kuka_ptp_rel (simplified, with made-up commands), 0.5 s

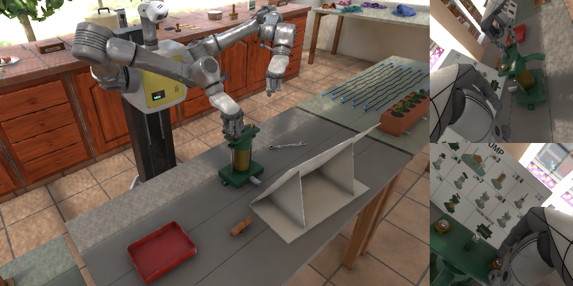R joints 122 52 -111 116 76 -55 93, 657 -63 220, -1 1 -100, 100 4 -1, 11, tips 15 31 134, 17 70 135, 6 47 80, -11 44 71. L joints 104 79 -83 113 118 -54 -7, 603 202 264, 0 0 -100, -49 87 0, 14, tips 16 -30 122, 18 -72 124, 7 -47 80, -11 -44 71. Torso joints 595. Base. Camera 1269 -652 765, -63 53 -57, 65 76 -3

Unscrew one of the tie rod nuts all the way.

R: PTP_REL {A1 3.80, A2 -17.75, A3 -1.02, A4 -18.49, A5 28.39, A6 -28.51, A7 40.28}
L: PTP_REL {A1 0.06, A2 -0.09, A3 -0.02, A4 0.00, A5 -0.06, A6 -0.01, A7 0.12}
L: GRIP(13.9)
